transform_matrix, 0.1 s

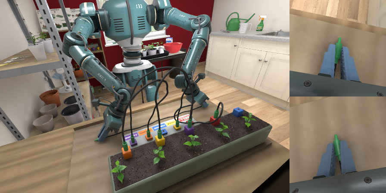R 547 -243 28, 6 -63 -77, -99 -11 1, 11. L 492 275 28, -7 64 -76, 99 10 -1, 11. Base. Camera 984 -129 440, -84 17 -51, 24 97 -9
right matrix: 0.091 -0.994 0.065 0.547 -0.769 -0.112 -0.630 -0.243 0.633 0.008 -0.774 0.028; gripper: 0.011
left matrix: -0.073 0.995 -0.072 0.492 0.759 0.103 0.643 0.275 0.647 -0.008 -0.762 0.028; gripper: 0.011
base: 0.000 0.000 0.000

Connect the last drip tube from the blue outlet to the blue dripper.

right matrix: 0.075 -0.996 0.057 0.548 -0.792 -0.095 -0.603 -0.242 0.606 0.000 -0.796 0.034; gripper: 0.000
left matrix: -0.096 0.992 -0.085 0.493 0.781 0.128 0.611 0.275 0.617 -0.008 -0.787 0.034; gripper: 0.000
